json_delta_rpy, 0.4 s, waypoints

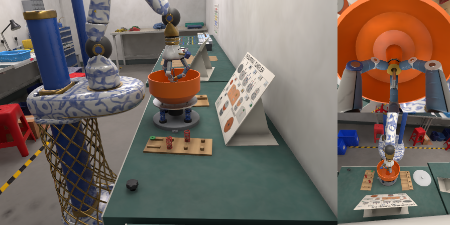R 376 -14 197, 0 0 -100, -97 -25 0, 25, tips 0 -21 132, 18 11 132, -17 10 132. Base. Camera 449 -1065 506, -9 91 -40, 100 7 -6

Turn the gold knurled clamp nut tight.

{"arm": {"position": {"x": 0.9, "y": -0.7, "z": -0.2}, "rotation": {"roll": 0.0, "pitch": 0.0, "yaw": 10.7}, "grip": 0.20, "thumb": {"thumb_x": 0.0, "thumb_y": -1.6, "thumb_z": 0.0}, "index": {"index_x": 1.0, "index_y": 0.5, "index_z": 0.0}, "middle": {"middle_x": -1.2, "middle_y": 0.4, "middle_z": 0.1}}, "base": {"forward": 0.0, "left": 0.1, "turn_left": 0.0}}
